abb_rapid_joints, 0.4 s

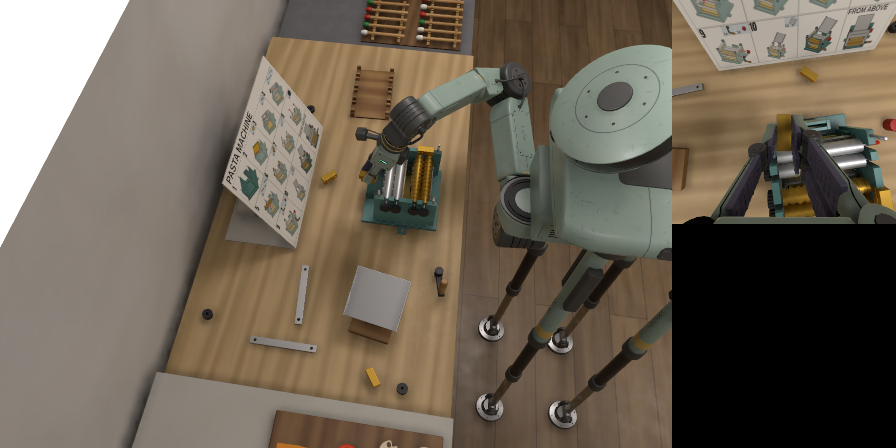R joints 85 103 -54 129 -73 97 58, 592 -102 166, 33 -5 -94, -15 -99 0, 17. Torso joints 550. Base. Camera 510 809 1387, 10 -52 -85, -99 -15 -2
MoveAbsJ [85.3,103.2,-54.3,128.7,-73.4,97.4,58.1], vmax, fine, tool0;
g_MoveTo 17.4;
Set_torso [550.1];
Set_base [0.0,0.0,0.0];

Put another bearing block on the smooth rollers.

MoveAbsJ [101.4,101.5,-51.5,125.3,-68.3,96.9,36.2], vmax, fine, tool0;
g_MoveTo 0.0;
Set_base [0.1,0.0,0.0];
